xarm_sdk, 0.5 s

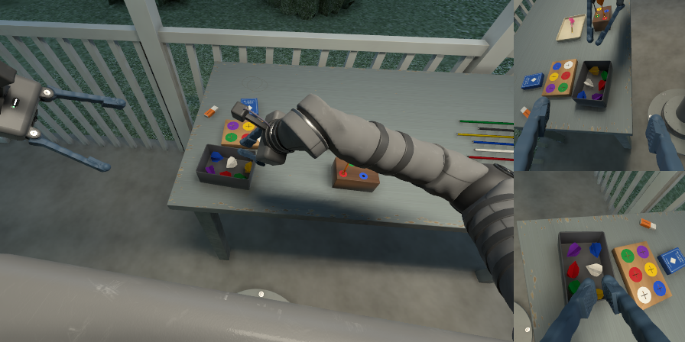R 459 96 167, 39 52 -76, 91 -10 40, 8. L 373 358 263, 30 -68 -67, -93 -5 -36, 124. Camera 91 11 615, 56 9 -83, 15 -99 0
right.set_servo_cartesian([459.4, 95.6, 167.3, 151.8, -30.9, 99.3])
right.set_gripper_position(55)
left.set_servo_cartesian([372.6, 358.4, 263.4, -151.4, -40.7, -106.3])
left.set_gripper_position(850)

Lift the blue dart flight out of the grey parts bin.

right.set_servo_cartesian([487.2, 170.0, 111.3, 147.7, -26.0, 103.7])
right.set_gripper_position(62)
left.set_servo_cartesian([372.6, 358.6, 263.5, -151.2, -40.8, -106.4])
